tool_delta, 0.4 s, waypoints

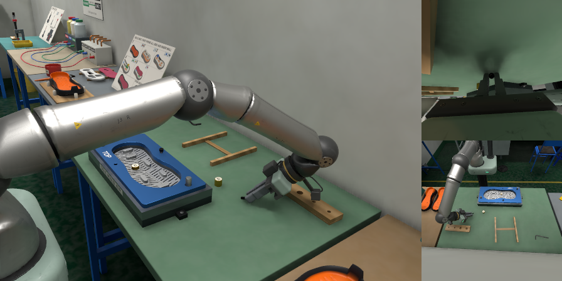R 129 522 789, -67 71 18, -26 0 -97, 12. Base. Camera 538, 2 42 91, 100 -4 0

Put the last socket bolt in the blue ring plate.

R473501500499508500489 B500500500
